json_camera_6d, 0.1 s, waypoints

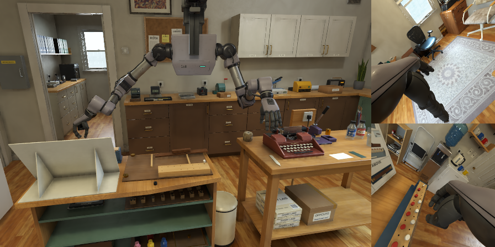R -612 73 1315, -1 94 33, -100 -1 -1, 19, tips 15 30 124, 22 64 125, 5 64 126, -11 40 66, -27 38 59. L 410 7 1144, 0 95 30, -1 -30 95, 96, tips 15 12 123, 26 -105 124, 5 -106 125, -16 -106 122, -40 -102 103. Base. Camera 1478, -1 -95 -30
{"right": {"position": [-0.612, 0.073, 1.315], "rotation": [0.005, 0.328, -0.945, -1.000, -0.007, -0.008], "gripper": 0.019, "thumb": [0.015, 0.030, 0.124], "index": [0.022, 0.064, 0.125], "middle": [0.005, 0.064, 0.126], "ring": [-0.011, 0.040, 0.066], "little": [-0.027, 0.038, 0.059]}, "left": {"position": [0.410, 0.007, 1.144], "rotation": [-1.000, 0.006, -0.010, -0.011, -0.299, 0.954], "gripper": 0.096, "thumb": [0.015, 0.012, 0.123], "index": [0.026, -0.105, 0.124], "middle": [0.005, -0.106, 0.125], "ring": [-0.016, -0.106, 0.122], "little": [-0.040, -0.102, 0.103]}, "base": [0.000, 0.000, 0.000]}

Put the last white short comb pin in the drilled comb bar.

{"right": {"position": [-0.602, 0.074, 1.321], "rotation": [0.003, 0.328, -0.945, -1.000, 0.003, -0.003], "gripper": 0.019, "thumb": [0.015, 0.030, 0.124], "index": [0.022, 0.064, 0.125], "middle": [0.005, 0.063, 0.126], "ring": [-0.011, 0.040, 0.066], "little": [-0.027, 0.038, 0.058]}, "left": {"position": [0.410, 0.007, 1.144], "rotation": [-1.000, 0.008, -0.009, -0.011, -0.298, 0.954], "gripper": 0.096, "thumb": [0.015, 0.012, 0.123], "index": [0.026, -0.105, 0.124], "middle": [0.005, -0.106, 0.125], "ring": [-0.016, -0.106, 0.122], "little": [-0.040, -0.102, 0.103]}, "base": [0.000, 0.000, -0.001]}
